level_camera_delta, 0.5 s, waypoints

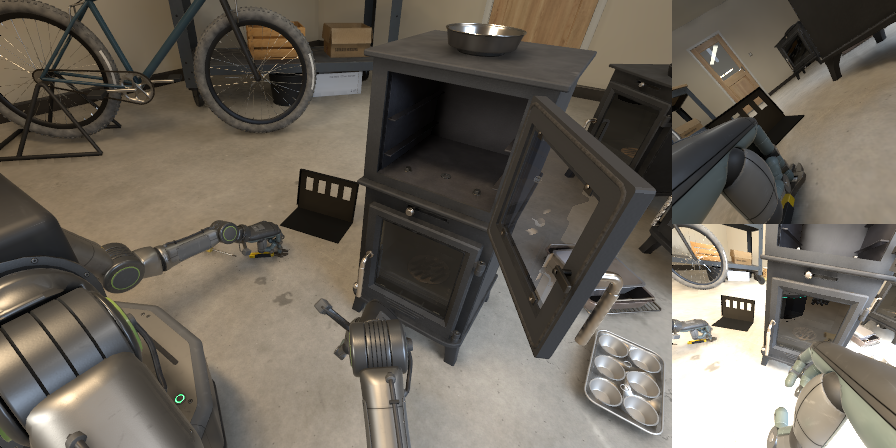R 50 625 461, -34 91 25, 58 0 81, 19, tips 20 30 128, 20 82 130, 7 52 88, -12 47 79, -26 46 71. L -190 898 1051, 29 93 24, -72 37 -58, 0, tips 25 -53 96, 21 -56 148, 7 -52 89, -12 -48 79, -27 -46 71. Camera 921, 2 59 81, 100 -3 0

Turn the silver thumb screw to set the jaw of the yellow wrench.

R500500500500500500499t500500500i500500500m500500500r500500499l500501500 L497491500t500500500i500498501m500500500r500500500l500500501
